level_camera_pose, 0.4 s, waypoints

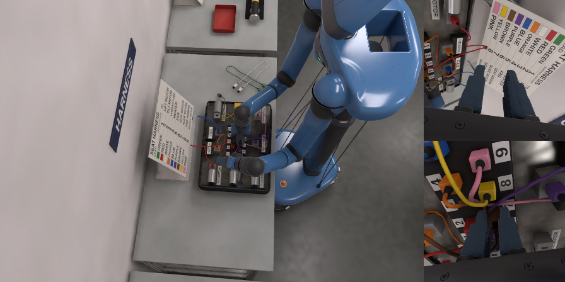R 66 1841 802, -2 97 -24, 100 0 -9, 17. L -25 1634 620, -61 68 40, -76 -65 -6, 28. Base. Camera 1986, -4 91 40, 100 4 0
R517960451498597476600500491017 L494908405439568540424435494028 B500500500

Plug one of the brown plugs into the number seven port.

R517960451498597476600500491032 L494909405
